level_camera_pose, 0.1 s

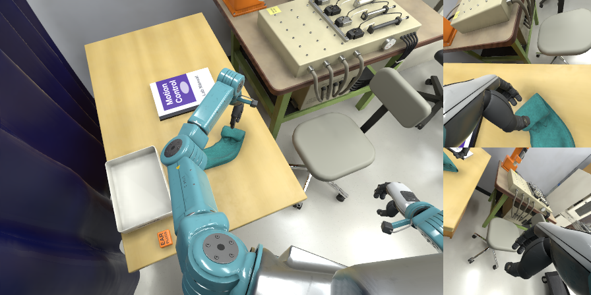R 440 728 179, 0 100 0, 19 0 98, 31, tips 15 24 124, 21 70 125, 4 70 125. L 24 791 512, -15 89 -43, -29 -46 -84, 36, tips 15 -22 124, 21 -72 125, 4 -72 125. Base. Camera 1616, -3 89 45, 100 3 0
R610682295500600500519500598031t500500500i500500500m500500500 L506698378485589457471454416036t500500500i500500500m500500500 B500500500

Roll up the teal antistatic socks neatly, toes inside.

Rt500500501i500499500 L506699378486589457472454415036i500501500
